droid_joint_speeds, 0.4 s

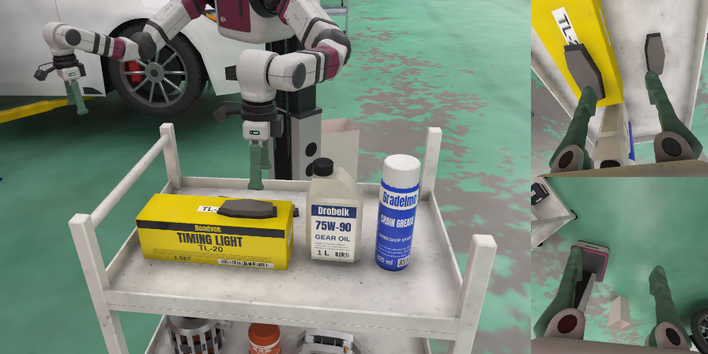R joints 53 7 63 12 -114 13, 562 -212 980, 0 0 -100, 0 -100 0, 100. L joints 19 68 61 -115 95 -67, 399 526 987, 3 -2 -100, -72 -69 -1, 76. Torso joints 834. Camera 839 1186 1404, -50 -73 -47, -81 59 -5

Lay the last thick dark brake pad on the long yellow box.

[0.01, 0.00, -0.02, 0.00, 0.01, 0.00, 0.00, -0.95, 0.20, 0.76, 0.59, -0.67, 0.37, 0.24, 0.000]
